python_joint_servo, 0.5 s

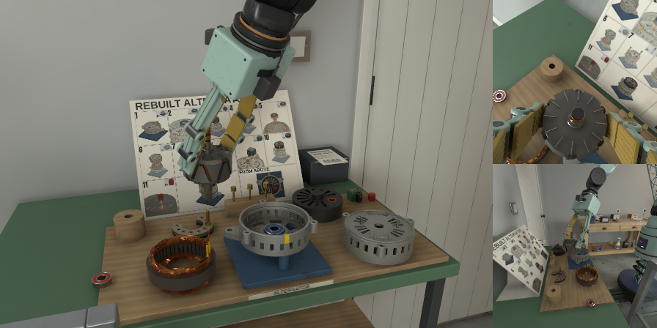R joints -20 41 93 25 18 -38, 949 381 222, 41 29 -87, 58 -81 0, 93. Torso joints 147. Camera 245 492 470, 90 -23 -36, -26 -97 -2
arm.servo_j([-0.348, 0.723, 1.624, 0.441, 0.316, -0.664])
arm.gripper.move(0.093)
torso.move(0.147)

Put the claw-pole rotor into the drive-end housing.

arm.servo_j([-0.244, 0.648, 1.817, 0.764, 0.300, -1.132])
arm.gripper.move(0.083)
